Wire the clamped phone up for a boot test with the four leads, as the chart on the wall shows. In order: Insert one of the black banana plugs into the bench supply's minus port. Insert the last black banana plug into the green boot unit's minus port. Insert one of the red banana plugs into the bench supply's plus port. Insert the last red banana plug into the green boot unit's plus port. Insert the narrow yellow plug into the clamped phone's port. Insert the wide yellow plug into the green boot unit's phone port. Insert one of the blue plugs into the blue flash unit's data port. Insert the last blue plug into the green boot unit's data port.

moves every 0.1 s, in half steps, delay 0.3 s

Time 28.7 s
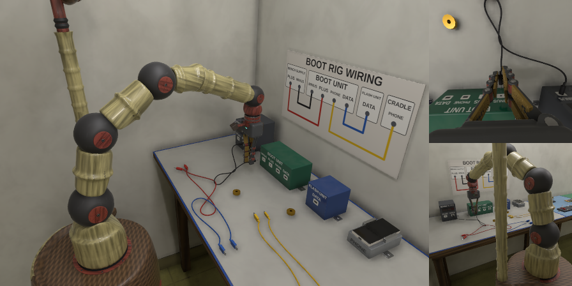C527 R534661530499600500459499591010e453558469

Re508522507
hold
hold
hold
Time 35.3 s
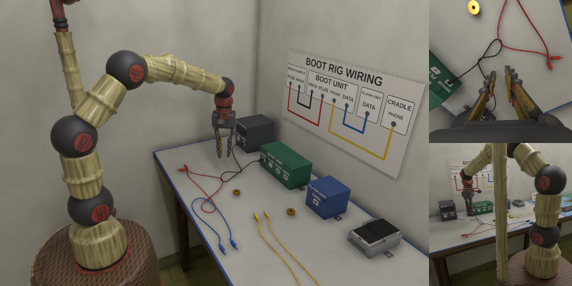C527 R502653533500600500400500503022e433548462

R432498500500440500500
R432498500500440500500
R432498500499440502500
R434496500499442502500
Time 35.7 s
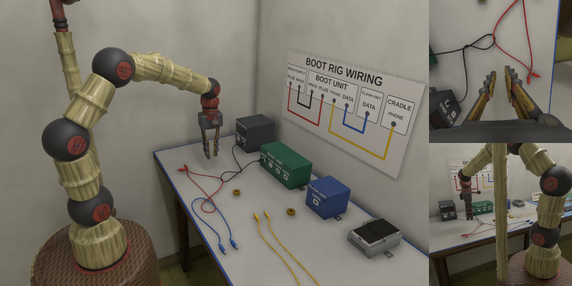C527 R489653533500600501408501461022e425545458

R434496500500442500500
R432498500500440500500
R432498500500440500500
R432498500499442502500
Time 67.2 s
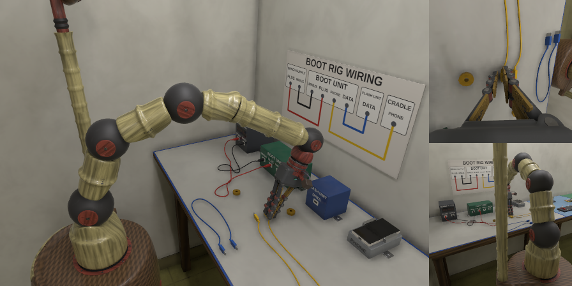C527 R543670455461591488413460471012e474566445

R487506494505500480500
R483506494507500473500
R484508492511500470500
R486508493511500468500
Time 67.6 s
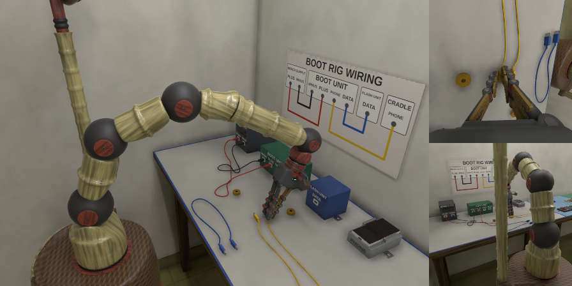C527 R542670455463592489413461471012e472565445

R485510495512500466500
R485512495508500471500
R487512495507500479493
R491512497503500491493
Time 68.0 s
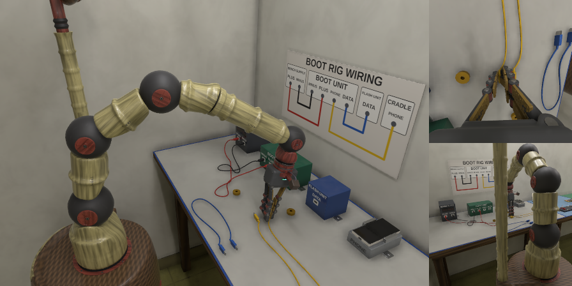C527 R540670454486599496406486469012e454555440

R491512497501500498493
hold
hold
hold
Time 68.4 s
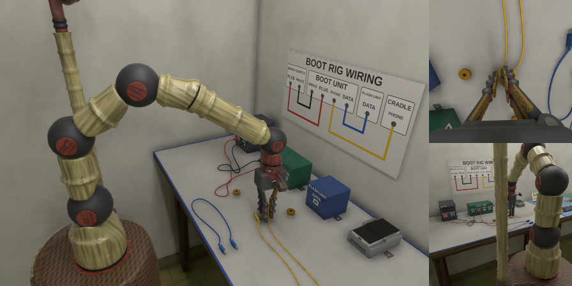C527 R540670454501600501405501469012e447552439

R492516497499500502494
hold
hold
hold
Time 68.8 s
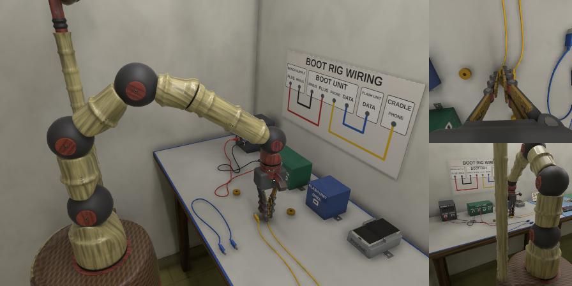C527 R539669454501600501405501468006e447552439

hold
hold
hold
hold
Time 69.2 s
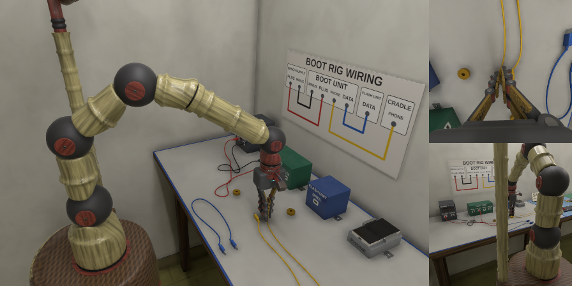C527 R539669454500600501405500468001e447552439

R496512499500500500518
hold
hold
hold
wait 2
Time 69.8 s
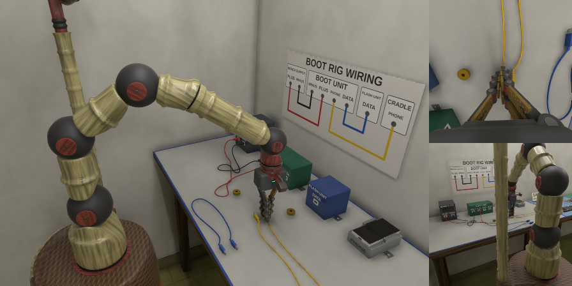C527 R539670454500600501405500468000e448552439

hold
hold
R494512498
hold
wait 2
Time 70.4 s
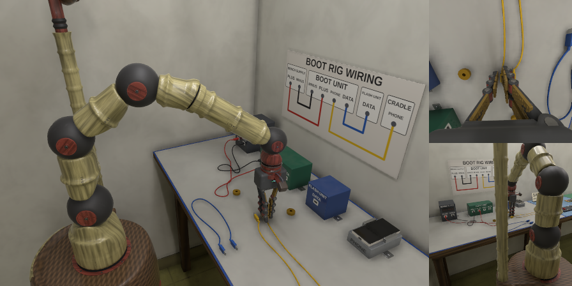C527 R539670454500600501405500468021e448552439

hold
hold
R498500499500500500487
R500488500
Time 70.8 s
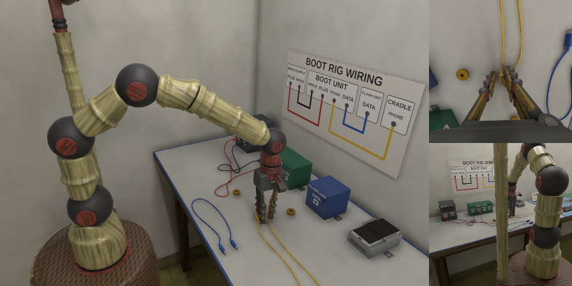C527 R539671454499600501405500468023e448552439

R503474510497500508500
R506460519494500517500
R511458536489500530500
R516462546487500538500
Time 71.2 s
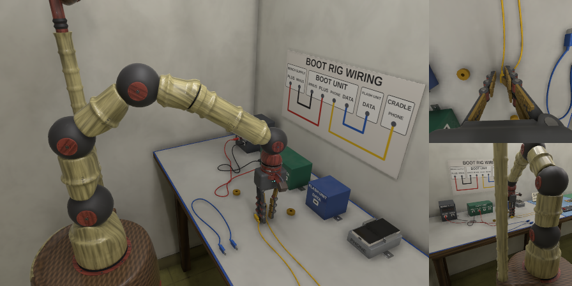C527 R539669454497600500405498468017e448552439

R516474544487500538500
R513484536489500530500
R505492521493500519500
R499498510497500509500
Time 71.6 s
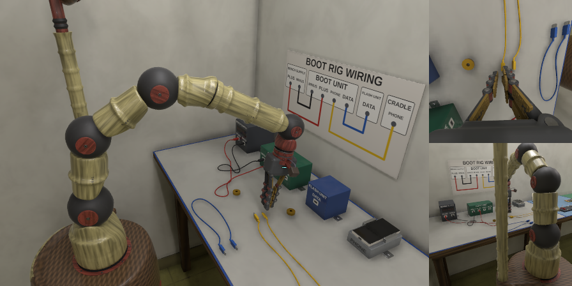C527 R543662463475596492409473469011e464558446

R497498501
hold
hold
Re511516500
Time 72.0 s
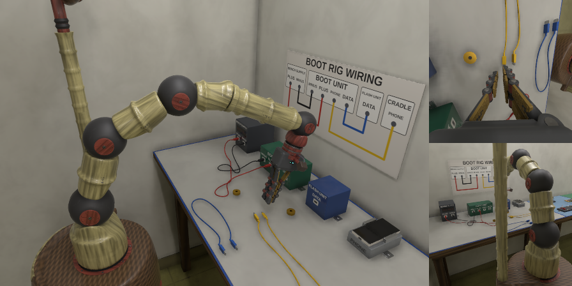C527 R543662466466593488412464470012e470562449

hold
hold
hold
hold
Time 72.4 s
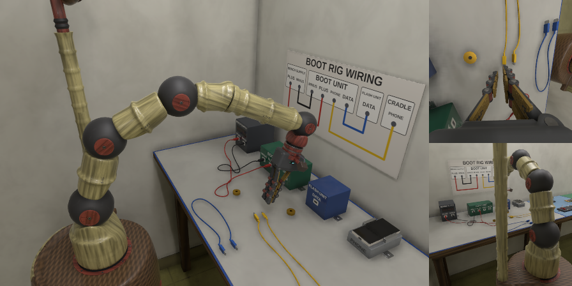C527 R544661466466593489412464470012e470563449

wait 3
R493496495503502492507
R485494495505502485500
R474486491510502472500
R470482489513502462500e402438472
R470484489514502460500e402442472
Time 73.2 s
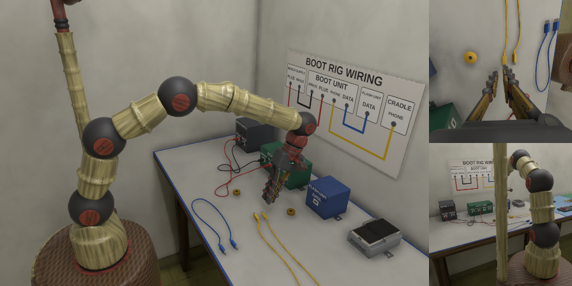C527 R544662466467594489411466470012e469562449

R475492491512502466500
R485502495507500479500
R493504495503500491500
hold
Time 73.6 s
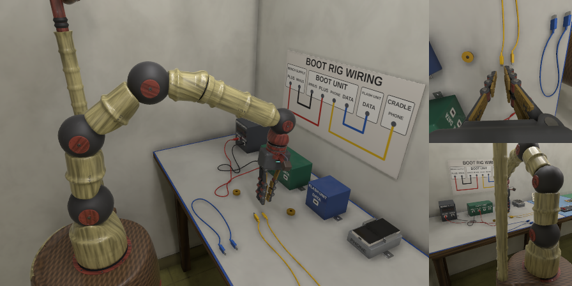C527 R537659464493600498405493470019e446549442

hold
hold
hold
hold
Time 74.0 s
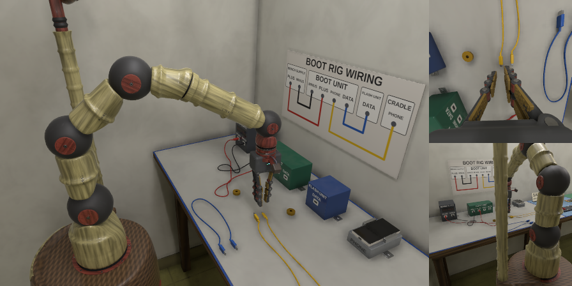C527 R536661463500600501405500470019e443548441

R500504487
R505512474
R508522458
R510528453
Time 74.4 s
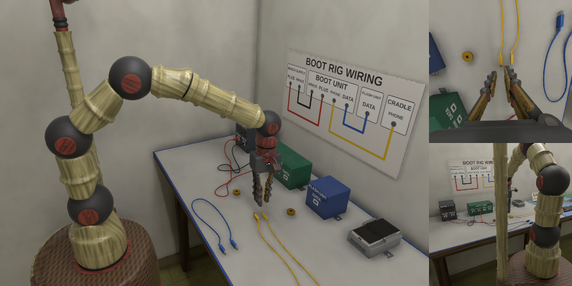C527 R536660463500600501405500470019e443548441

R505534461
R501532479
R501522492
R499512497
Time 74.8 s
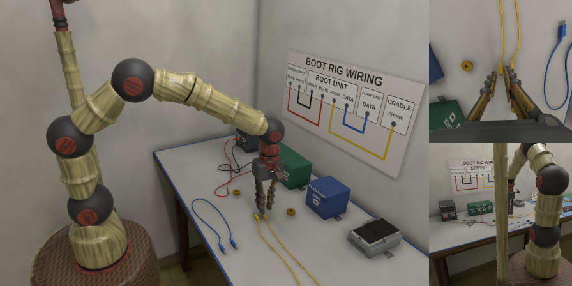C527 R538666455499600501405500470019e446550439

R499504497
hold
hold
R496498499500500500493
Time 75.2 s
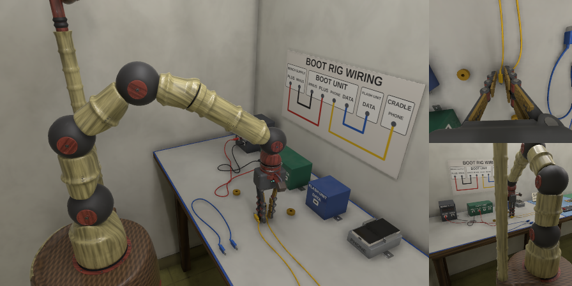C527 R539670454500600501405500470019e448551439

hold
hold
hold
hold
hold
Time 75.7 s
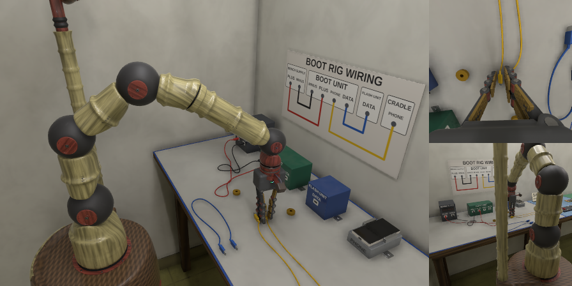C527 R539671454500600501405500470017e448551439

hold
R499500497
R499502497
R499504497
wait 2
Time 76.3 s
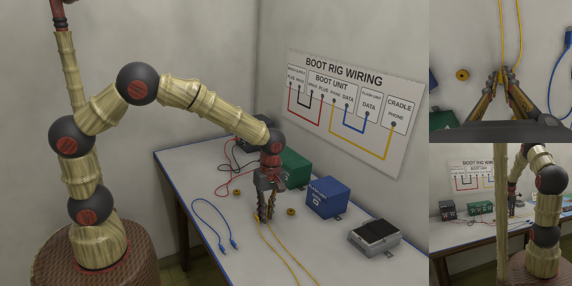C527 R539671454500600501405500470013e448551439

R499502497500500500493
R499502497500500500493
R499502497500500500493
hold
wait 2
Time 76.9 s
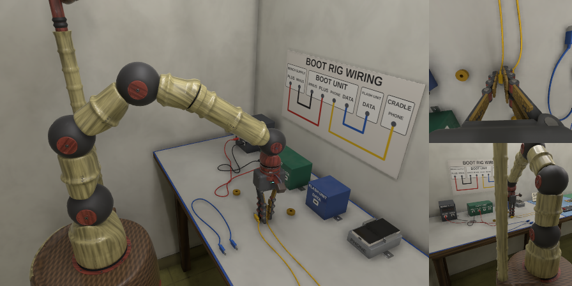C527 R539671454499600501405500470013e448551439

hold
hold
hold
hold
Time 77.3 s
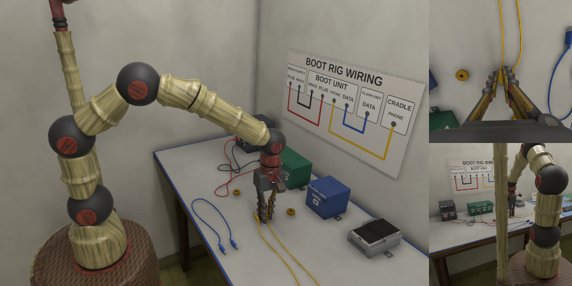C527 R539671454499600501405500470012e448551439

R499502497500500500512
hold
hold
hold
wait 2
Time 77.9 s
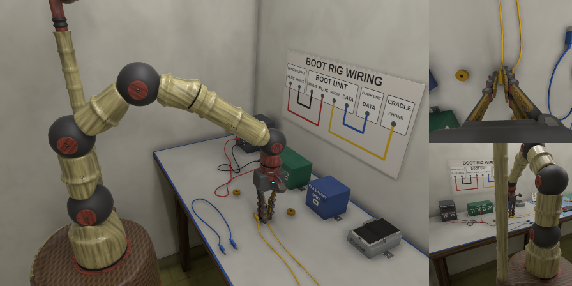C527 R539671454499600501405500470012e448551439

hold
hold
hold
hold
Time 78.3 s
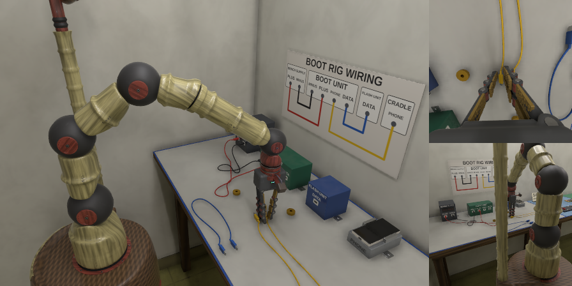C527 R539671454500600501405500470022e448551439

R496496499500500500495
R496486499
R496470505
R493456514
R488452528
R488456536
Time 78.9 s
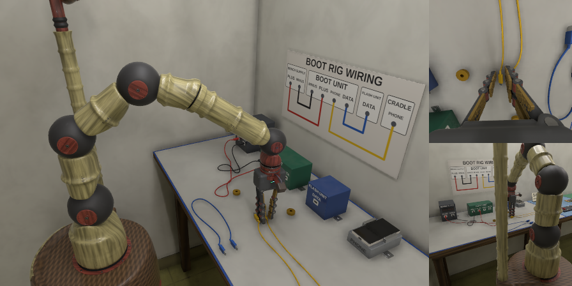C527 R539671454499600500405499470024e448551439

R490466535
R491480526
R494492517
hold
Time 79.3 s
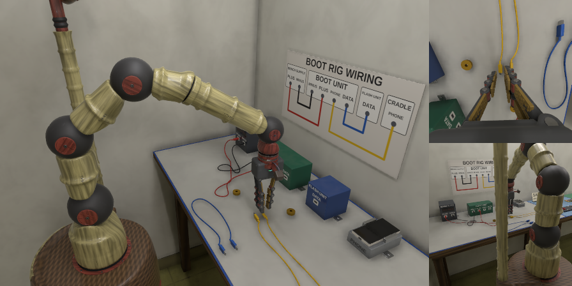C527 R537661460500600500405500470019e443548441

R498500499
hold
hold
hold
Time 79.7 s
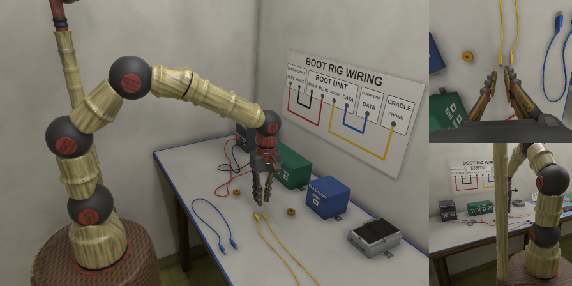C527 R536660463499600500405500470019e443548441

R500502487
R505510474
R508522458
R511530451
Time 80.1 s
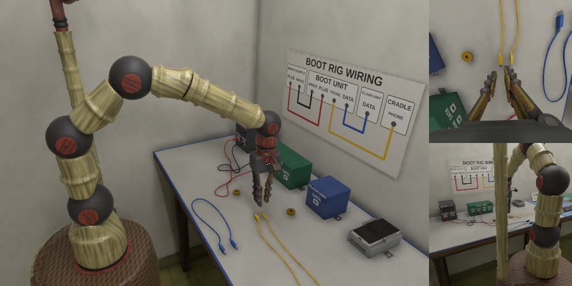C527 R536660463499600501405500470019e443548441

R507534462
R503532480
R500524494
R499514496
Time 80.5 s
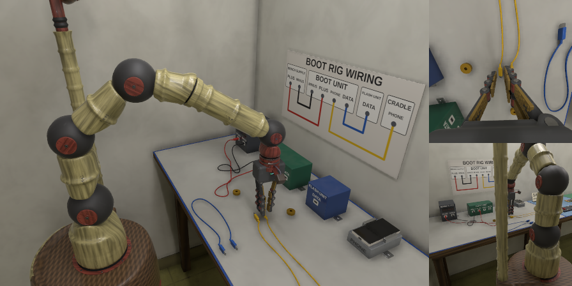C527 R538667454499600501405499470019e446550439

hold
hold
R496496499500500500493
hold
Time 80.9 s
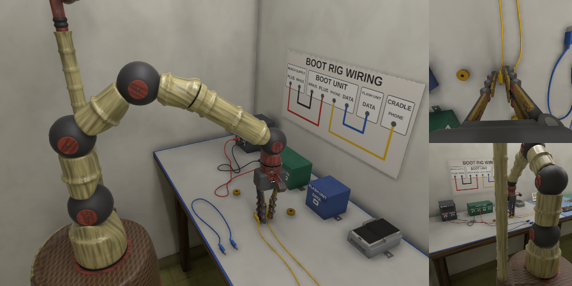C527 R539671454499600501405500470019e448551439

hold
hold
hold
hold
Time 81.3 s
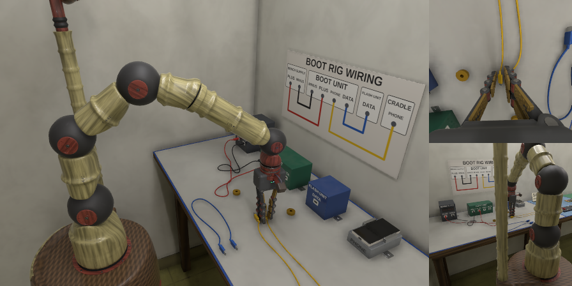C527 R539671454499600500405499470014e448551439

hold
R498498499
R498500499
R499504497
hold
R499504497
hold
R498502499501500498494
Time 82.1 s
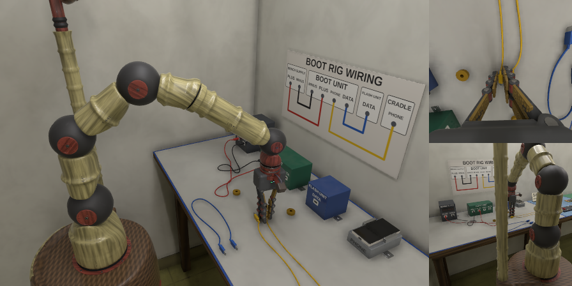C527 R539671454499600500405500470013e448551439

R498502499501500498494
R498502499500500500494
hold
hold
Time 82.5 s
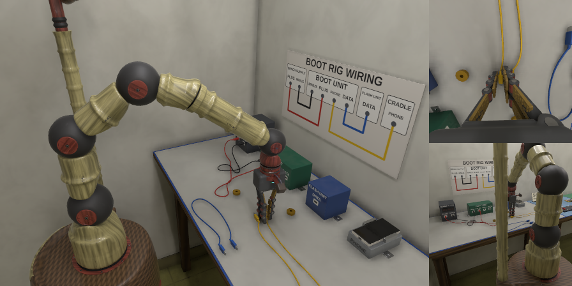C527 R539671454500600501405500470013e448551439

hold
hold
hold
hold
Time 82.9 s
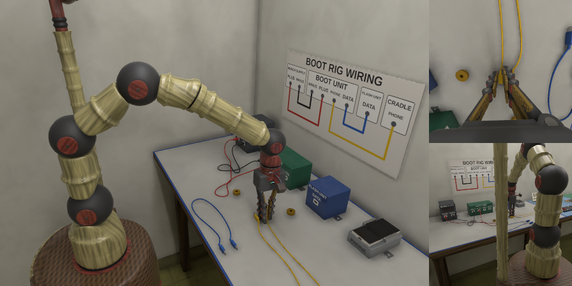C527 R539671454500600500405500470012e448551439

hold
R499502497500500500510
R499502497500500500507
hold
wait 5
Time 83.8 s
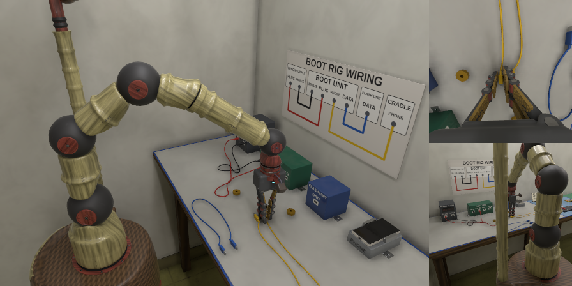C527 R539671454500600500405500470018e448551439

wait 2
R496500499
R497496497500502500500
R499490497
R499484497
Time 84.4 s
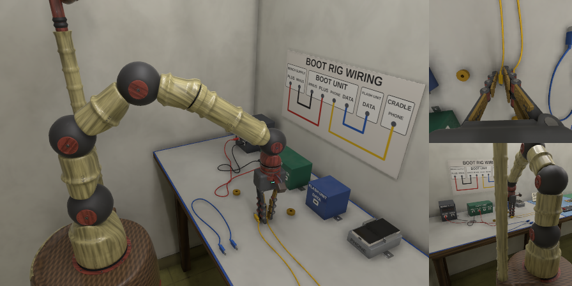C527 R539671454500600500405500470018e448551439

R498482499
R498486499
hold
hold
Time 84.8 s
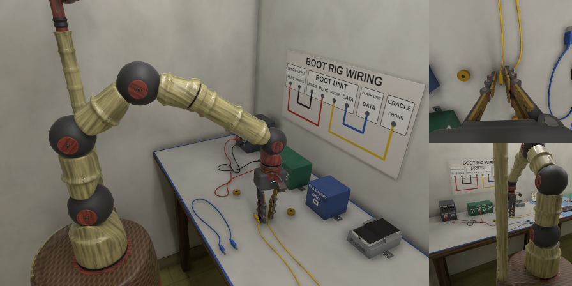C527 R539670454500600500404500471019e447551439

R499498497500502500493
hold
R498496499
hold
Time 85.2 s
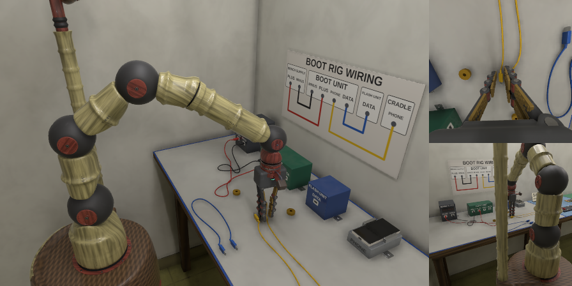C527 R539669454500600500404500471019e447550439

hold
hold
hold
hold
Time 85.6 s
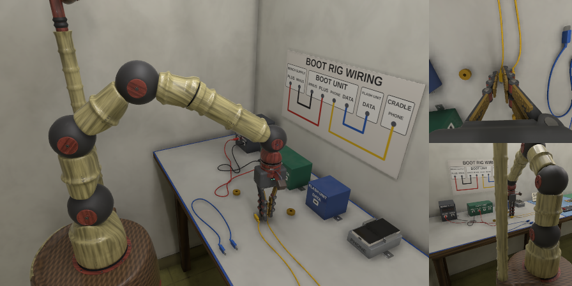C527 R539669454500600500404500472012e447550439

R497500497
R498504495
R498504495
R497502497
R496500499
R496500499
R496502499
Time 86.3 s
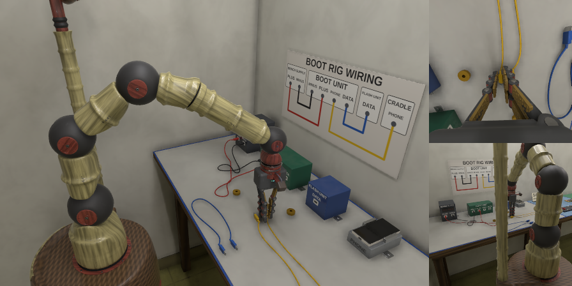C527 R539670453500600500404500472012e448551439

hold
R494504498
R494506498
hold
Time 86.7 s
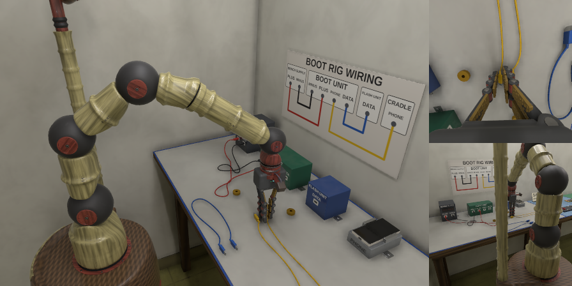C527 R539670453500600500404500472012e447551439

hold
R492506497
R492508497
hold
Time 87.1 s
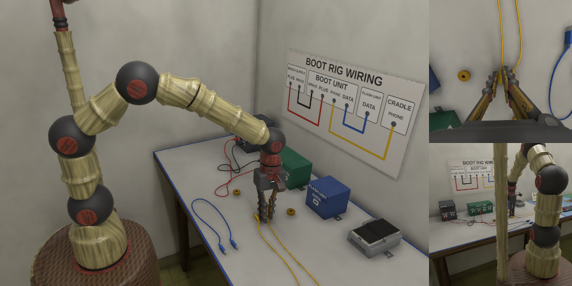C527 R539670454501600500404501472012e447551439

hold
R499500497500498500494
R499500497500498500494
R499500497500500500494
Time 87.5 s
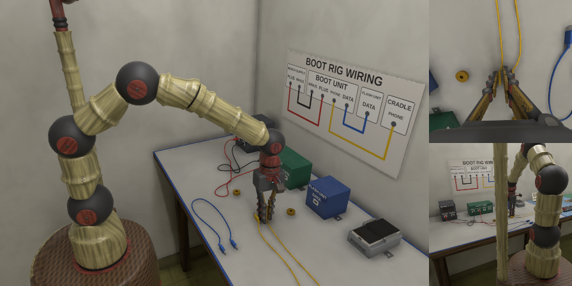C527 R538671453500600500404500472012e448551439

hold
R496500499500500500492
hold
hold
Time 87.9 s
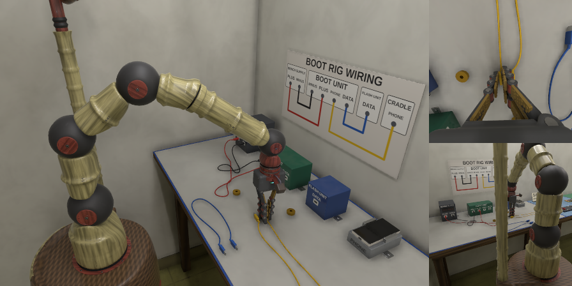C527 R539671453500600500404500471006e448551439

hold
hold
hold
hold
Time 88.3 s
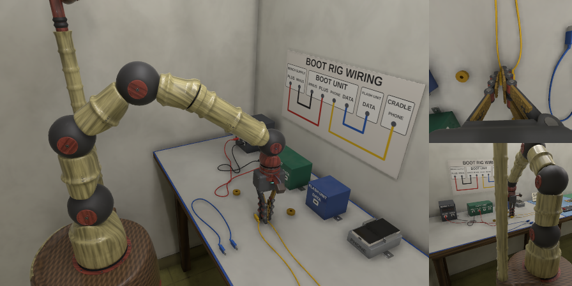C527 R539671453500600500404500471005e448551439

hold
R496500499500500500510
R496500499500500500506
hold
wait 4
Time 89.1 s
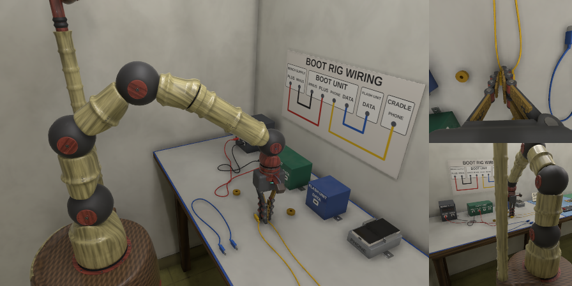C527 R539671453500600500404500471006e448551439

R499500497
hold
hold
hold
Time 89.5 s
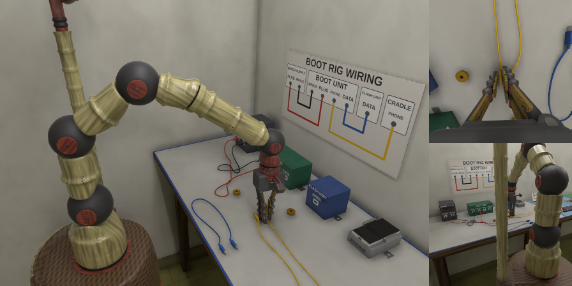C527 R538671453500600500404500471011e448551439

hold
R496494499
R496486499
R499476497499500502500
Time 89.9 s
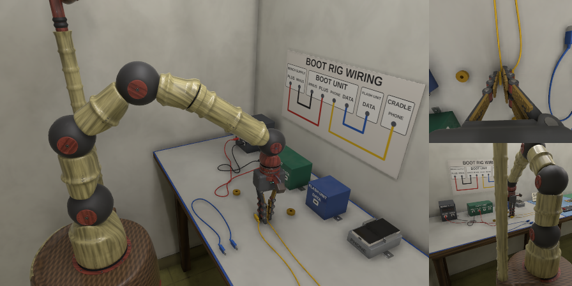C527 R539671453500600500404500471011e448551439

R501470498501500504500
R504478499497500514500
R506490502491498525500
R509500503489498532500
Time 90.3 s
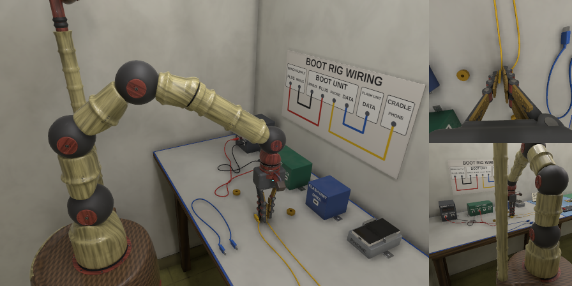C527 R538669453499600500404499471012e447550439

R510502501490498535500
R508502501490498535500
R506502502491498533500
R504502501491498525500
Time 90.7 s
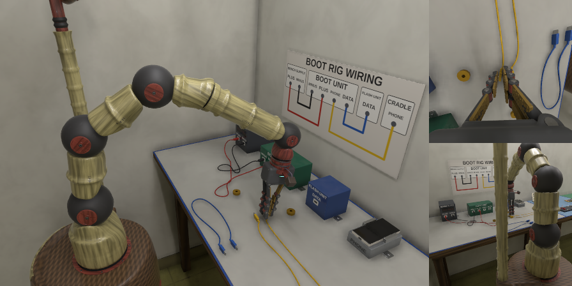C527 R541667454479597494407478471012e461556442

R500502500495498515500
hold
hold
hold
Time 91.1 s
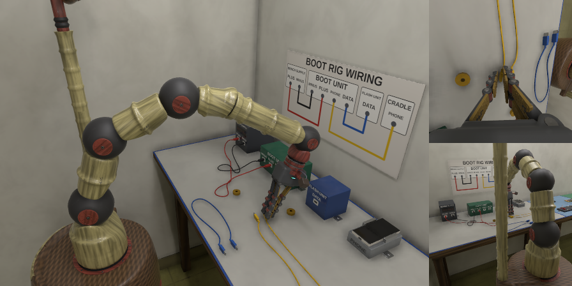C527 R542668455461591488413460472012e473564445

hold
R501498498
hold
R499498497500502500500
